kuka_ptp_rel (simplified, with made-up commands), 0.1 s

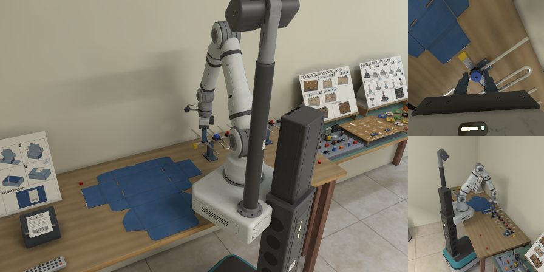R joints 26 28 128 0 25 -65, 426 -179 129, 0 0 -100, 62 -78 0, 34. Torso joints 548. Base. Camera -576 969 1003, 57 -65 -49, -74 -67 2

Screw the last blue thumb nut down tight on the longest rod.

PTP_REL {A1 -0.01, A2 -0.01, A3 0.02, A4 -0.04, A5 0.00, A6 -12.04}
